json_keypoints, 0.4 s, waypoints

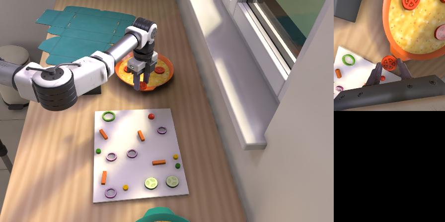R 766 166 82, -1 -1 -100, 59 81 -1, 42. Base. Camera 802 -685 815, 6 70 -71, 100 1 10
{"arm": {"points": [767.3, 167.7, 202.0, 748.0, 141.5, 82.4, 784.7, 191.4, 81.6]}, "base": [0.0, 0.0, 0.000]}

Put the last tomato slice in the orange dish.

{"arm": {"points": [774.3, 247.8, 197.9, 755.5, 222.0, 78.2, 792.0, 271.7, 77.7]}}
